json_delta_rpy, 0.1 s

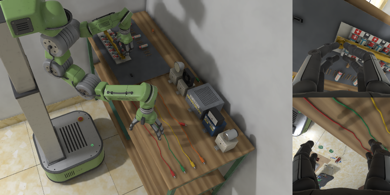R 331 -540 91, 0 -11 -99, 63 -77 9, 126, tips 18 -74 147, 18 74 147, -18 74 147, -18 -74 147. L 476 20 78, 0 0 -100, -36 93 0, 8, tips 19 12 146, 18 -12 147, -18 -12 146, -18 11 147. Base. Camera -49 -1109 1206, 33 52 -78, 88 -47 6

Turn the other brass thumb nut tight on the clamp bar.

{"left": {"position": {"x": -2.8, "y": 2.5, "z": 0.2}, "rotation": {"roll": 0.0, "pitch": 0.0, "yaw": 13.0}}}
